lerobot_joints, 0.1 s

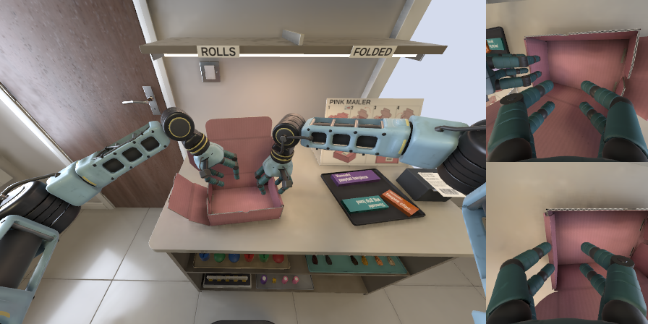R joints 110 32 -111 96 -74 72 143, 492 -94 103, 4 9 -100, -12 99 8, 42, tips 19 -30 131, 19 28 131, -19 28 131, -19 -28 131. L joints 75 38 -65 100 91 -80 -25, 499 47 150, 9 -48 -88, -10 87 -48, 39, tips 19 28 131, 19 -27 131, -19 -27 131, -19 28 131. Torso joints 618. Base. Head 0 41. Camera 137 -1 525, 75 0 -66, 0 -100 0
{"right_j1.pos": 109.7, "right_j2.pos": 31.6, "right_j3.pos": -111.4, "right_j4.pos": 96.1, "right_j5.pos": -73.7, "right_j6.pos": 72.4, "right_j7.pos": 142.6, "right_grip.pos": 37, "right_thumb_x.pos": 18.9, "right_thumb_y.pos": -30.1, "right_thumb_z.pos": 131.4, "right_index_x.pos": 18.6, "right_index_y.pos": 27.8, "right_index_z.pos": 131.1, "right_middle_x.pos": -18.6, "right_middle_y.pos": 28.0, "right_middle_z.pos": 131.2, "right_ring_x.pos": -18.6, "right_ring_y.pos": -27.8, "right_ring_z.pos": 131.2, "left_j1.pos": 74.8, "left_j2.pos": 37.9, "left_j3.pos": -64.5, "left_j4.pos": 99.7, "left_j5.pos": 90.9, "left_j6.pos": -80.4, "left_j7.pos": -24.7, "left_grip.pos": 34, "left_thumb_x.pos": 18.5, "left_thumb_y.pos": 27.5, "left_thumb_z.pos": 130.5, "left_index_x.pos": 18.6, "left_index_y.pos": -27.2, "left_index_z.pos": 131.0, "left_middle_x.pos": -18.6, "left_middle_y.pos": -27.4, "left_middle_z.pos": 131.2, "left_ring_x.pos": -18.6, "left_ring_y.pos": 27.9, "left_ring_z.pos": 130.6, "t1.pos": 617.5, "forward.pos": 0.0, "left.pos": 0.0, "turn_left.pos": 0.0, "pan.pos": 0.0, "tilt.pos": 41.3}

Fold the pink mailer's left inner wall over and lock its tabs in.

{"right_j1.pos": 105.3, "right_j2.pos": 18.5, "right_j3.pos": -113.2, "right_j4.pos": 87.2, "right_j5.pos": -73.6, "right_j6.pos": 72.9, "right_j7.pos": 146.2, "right_grip.pos": 36, "right_thumb_x.pos": 18.9, "right_thumb_y.pos": -29.2, "right_thumb_z.pos": 131.2, "right_index_x.pos": 18.6, "right_index_y.pos": 27.0, "right_index_z.pos": 130.4, "right_middle_x.pos": -18.6, "right_middle_y.pos": 27.5, "right_middle_z.pos": 130.5, "right_ring_x.pos": -18.6, "right_ring_y.pos": -27.1, "right_ring_z.pos": 130.5, "left_j1.pos": 71.9, "left_j2.pos": 54.5, "left_j3.pos": -58.1, "left_j4.pos": 111.1, "left_j5.pos": 97.7, "left_j6.pos": -82.0, "left_j7.pos": -29.4, "left_grip.pos": 35, "left_thumb_x.pos": 18.7, "left_thumb_y.pos": 27.2, "left_thumb_z.pos": 130.2, "left_index_x.pos": 18.6, "left_index_y.pos": -27.9, "left_index_z.pos": 130.9, "left_middle_x.pos": -18.6, "left_middle_y.pos": -28.0, "left_middle_z.pos": 131.2, "left_ring_x.pos": -18.6, "left_ring_y.pos": 28.2, "left_ring_z.pos": 130.6, "t1.pos": 617.8, "forward.pos": 0.0, "left.pos": 0.2, "turn_left.pos": 0.0, "pan.pos": 0.2, "tilt.pos": 41.3}
